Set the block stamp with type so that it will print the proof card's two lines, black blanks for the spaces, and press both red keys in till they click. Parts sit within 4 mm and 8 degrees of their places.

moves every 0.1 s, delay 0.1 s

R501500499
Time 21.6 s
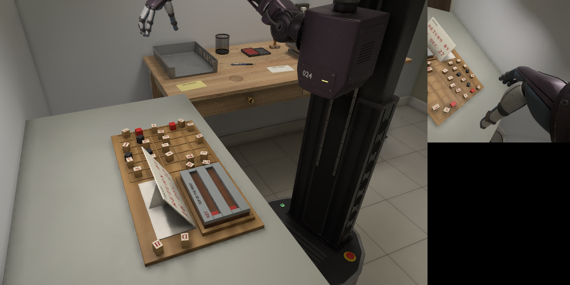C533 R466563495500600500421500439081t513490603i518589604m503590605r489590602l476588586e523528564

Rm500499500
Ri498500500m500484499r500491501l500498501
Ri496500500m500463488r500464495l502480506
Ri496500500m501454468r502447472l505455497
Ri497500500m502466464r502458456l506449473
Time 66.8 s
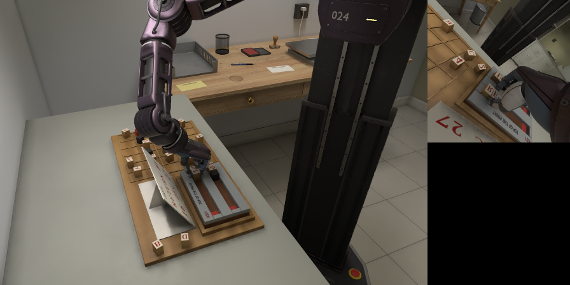C533 R494630411502600494591500541008t516524604i515552606m505537553r492536547l482535543e480541448

Rt501496500i501504500
R501499500t499495500i500506500m500499502r500500501l500500501
R501495500t498496500i498506500m500500505r500500503l500498504
R501488500t497499500i497503500m500499507r500499503l500499503
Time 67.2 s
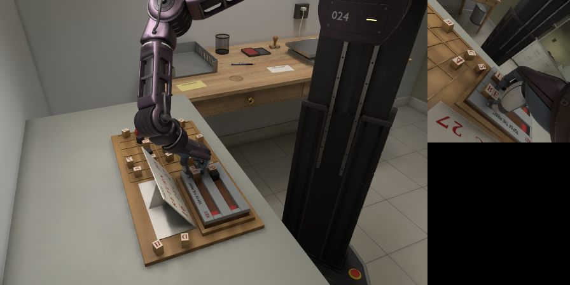C533 R494630411502600494591500541015t516519605i516557606m505537554r492536548l482535543e480541448

R500482501500499499500m500500505r500498505l501498503
R495483510501494500500t498501500m500500504r500499503l501499504
R488489522501487500500i499500500r499500503
R480495537501478501500m500500502r500500502e495486511
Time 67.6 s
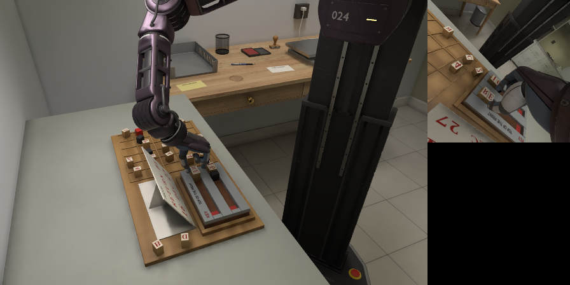C533 R493624413503600495589500545016t513519605i513559606m505536561r492534553l482532548e478537452

R474498547501472501500r500500502e495485513
R471499554501468501500e495485517
R471500555501467501500r500499501
R471500555501467501500
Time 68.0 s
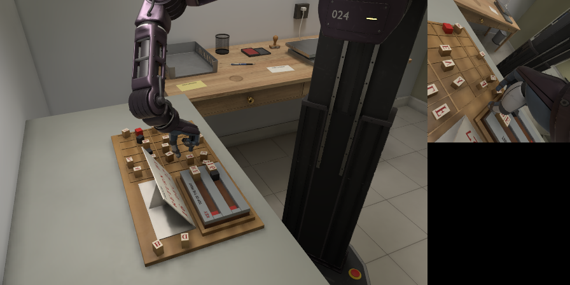C533 R483624432504600497566500575016t513519605i513559606m505536562r492534555l482532549e476531459

R470500555502467501500
R470499555502467502500
R471499555501467502500
R471499554500468502500
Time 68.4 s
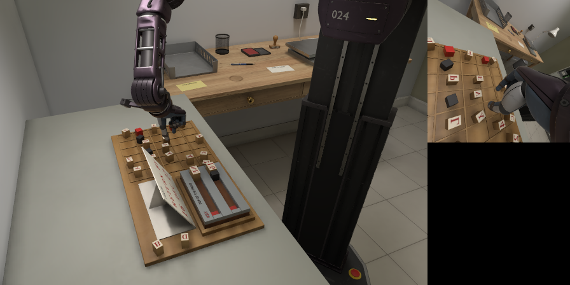C533 R471624453503600500527500596016t513519605i513559606m505536562r492534555l482532549e477527471

R472500553500469502500
R474504548500472502500
R479508541500475501500
R486507527500483501500e505503515
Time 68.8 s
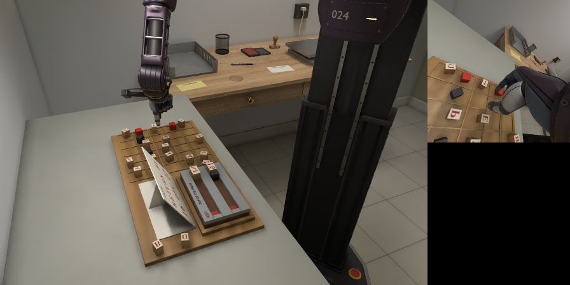C533 R460625474501600500487500599016t513519605i513559606m505536562r492534555l482532549e479525483

R493504514501491501500e504503510
R497501505
R499500501500499501500
hold
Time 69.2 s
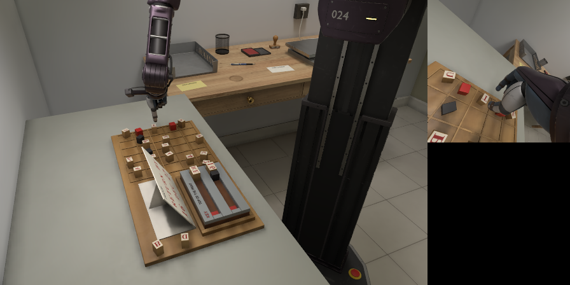C533 R457626479501600501475499597016t513519605i513559606m505536562r492534555l482532549e480525486

hold
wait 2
R501500498
hold
hold
